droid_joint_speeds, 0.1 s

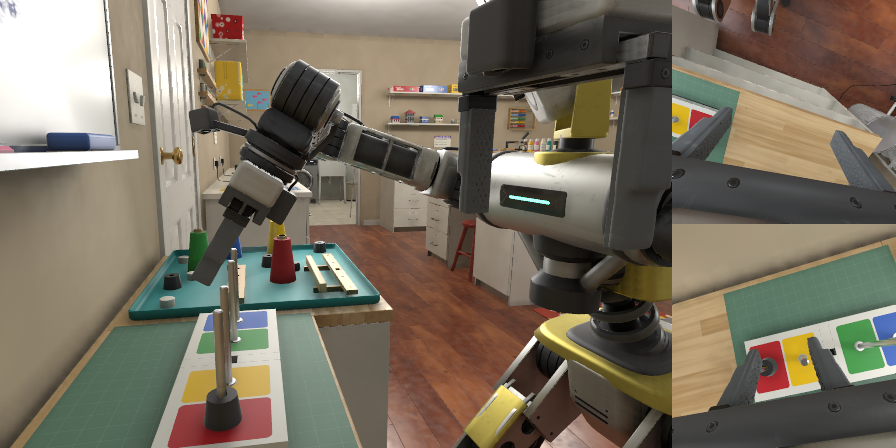R joints 108 13 -91 87 -103 91 83, 528 -13 178, 51 -9 -86, -17 -99 0, 52. L joints 138 57 -101 108 125 -110 55, 340 253 269, 0 0 -100, 0 100 0, 110. Torso joints 225. Base. Camera 535 459 304, -30 -94 -18, -95 31 0

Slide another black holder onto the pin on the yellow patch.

[-0.08, 0.74, -0.01, 0.43, -0.07, -0.17, -0.39, 0.53, 0.00, 0.00, 0.00, 0.00, 0.00, 0.00, 0.00, 0.00, 0.000, 0.000, 0.000, 0.00]
